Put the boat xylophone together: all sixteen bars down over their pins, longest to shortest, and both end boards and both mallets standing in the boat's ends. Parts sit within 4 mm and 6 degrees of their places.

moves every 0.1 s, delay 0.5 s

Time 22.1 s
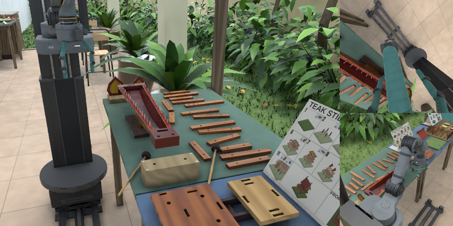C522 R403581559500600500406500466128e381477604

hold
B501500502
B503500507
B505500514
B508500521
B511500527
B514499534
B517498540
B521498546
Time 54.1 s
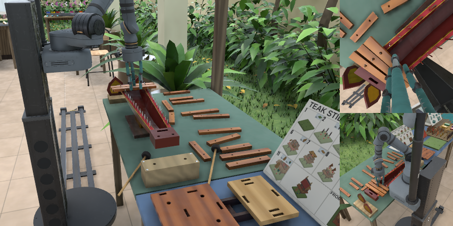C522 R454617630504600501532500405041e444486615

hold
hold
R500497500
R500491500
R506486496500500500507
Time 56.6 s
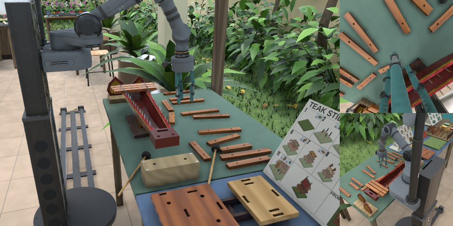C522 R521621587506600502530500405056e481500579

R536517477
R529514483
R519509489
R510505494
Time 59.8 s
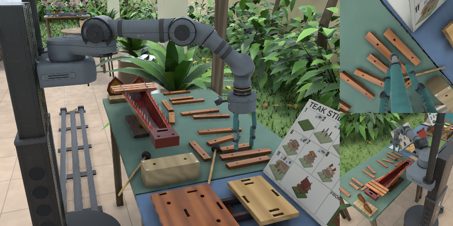C522 R569636513508600503529500404056e512533515

R500526502
R500523501
R501516500
R501508500
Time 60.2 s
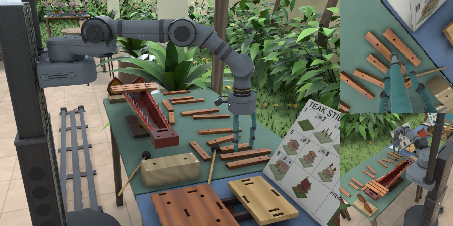C522 R569638513508600503529500404056e512536516

hold
hold
R500499500500499500474
R500500500
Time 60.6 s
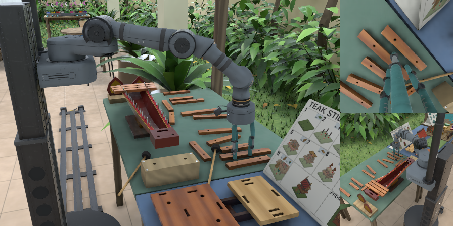C522 R569648514508600503529500404056e512545517

hold
hold
hold
hold
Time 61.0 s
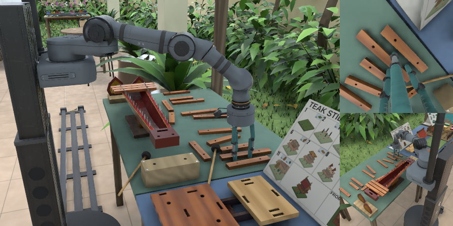C522 R569648514508600503529500404055e512546517

hold
hold
hold
hold
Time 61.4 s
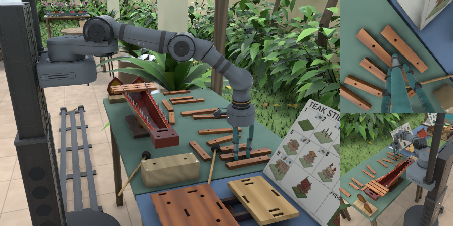C522 R569649514508600503529500404041e512546517

R500493500
R500485500
R498472502
R494463505
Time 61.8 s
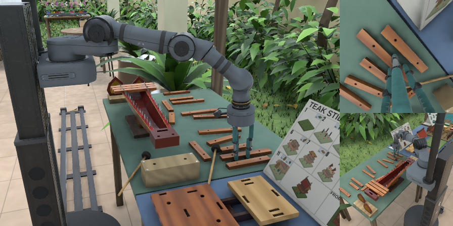C522 R569649514508600503529500404041e512546517

R484461515
R473466524
R466473531
R462480534
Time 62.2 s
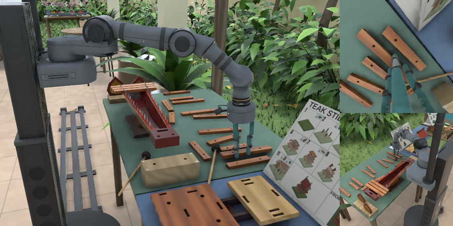C522 R569642514508600503529500404041e512538516

R461484536e482465519
R461485536e480471519
R461485535
R461484535500499501500
